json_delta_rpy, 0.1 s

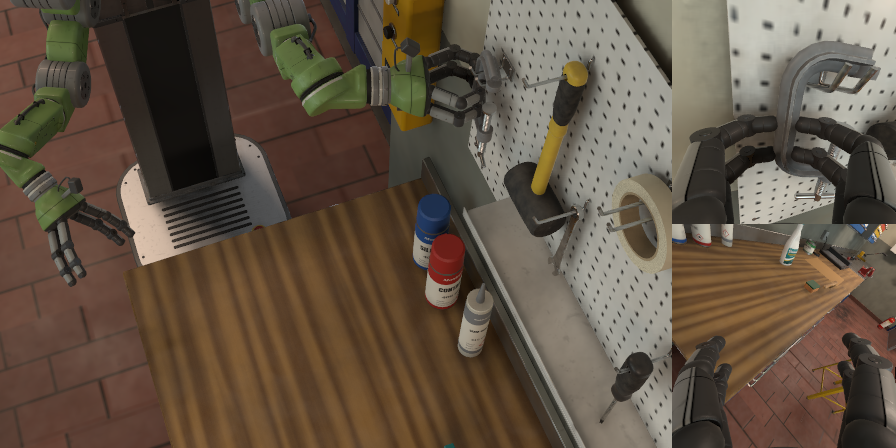R 585 -248 189, 77 39 -51, 62 -67 42, 126, tips 18 -74 147, 18 74 147, -18 74 147, -18 -74 147. L 753 411 592, 30 95 -4, 95 -30 10, 15, tips 18 17 130, 18 -13 130, -18 -16 130, -18 15 130. Camera 1613 -114 1818, -49 16 -86, 34 94 -2

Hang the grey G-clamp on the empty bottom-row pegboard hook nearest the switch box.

{"left": {"position": {"x": 0.7, "y": 0.0, "z": -2.4}, "grip": 0.00}}
